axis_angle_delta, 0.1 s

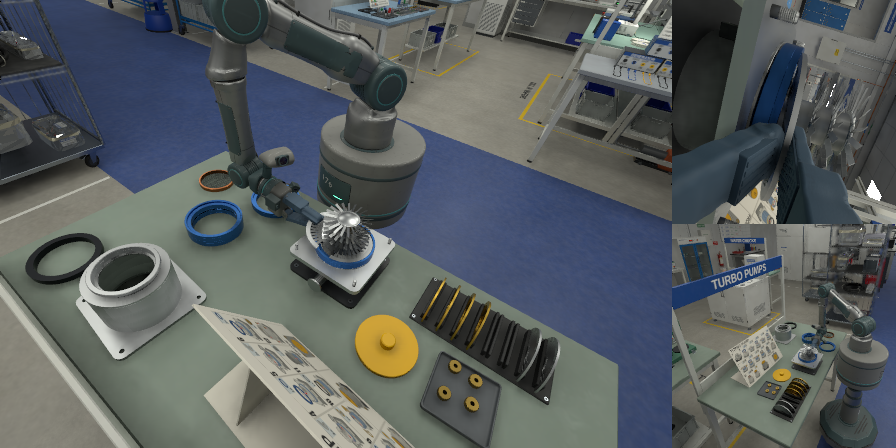R 355 144 106, -23 96 -13, -2 13 99, 3. Base. Camera 740 572 647, -53 -49 -69, -74 66 10

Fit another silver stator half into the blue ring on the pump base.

position: -0.1 0.0 0.0; rotation: -0.85 0.45 -0.28 0.1; gripper: 1.4
base: 0.0 0.0 0.0
